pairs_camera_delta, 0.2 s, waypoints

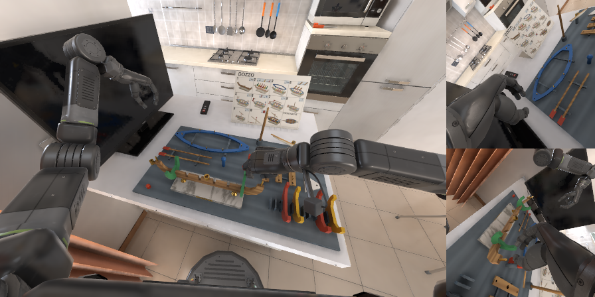R 109 82 468, 5 42 91, -97 -20 14, 16, tips 15 31 124, 24 63 126, 7 62 126, -10 40 66, -21 39 59. L -297 -182 596, 0 68 73, -67 55 -51, 25, tips 15 -27 124, 24 -67 125, 6 -67 125, -10 -40 66, -22 -39 60. Base. Head 3 47. Camera 1481, 0 -68 -73

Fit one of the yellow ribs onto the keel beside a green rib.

R: position x=+128 y=+28 z=-11 rotation rx=-0.2 ry=+0.0 rz=+0.0 grip=+1 thumb thumb_x=-1 thumb_y=+0 thumb_z=+0 ring ring_x=+0 ring_y=+0 ring_z=+0 little little_x=+0 little_y=+0 little_z=+0 | L: position x=+2 y=+0 z=-1 rotation rx=+0.0 ry=-0.1 rz=+0.1 grip=+1 thumb thumb_x=+0 thumb_y=+1 thumb_z=+1 index index_x=+0 index_y=+0 index_z=+0 middle middle_x=+0 middle_y=+0 middle_z=+0 ring ring_x=-1 ring_y=+0 ring_z=+0 little little_x=+0 little_y=+0 little_z=+0 | base forward=+0 left=+0 turn_left=+0.0 | head pan=-0.1 tilt=-0.1
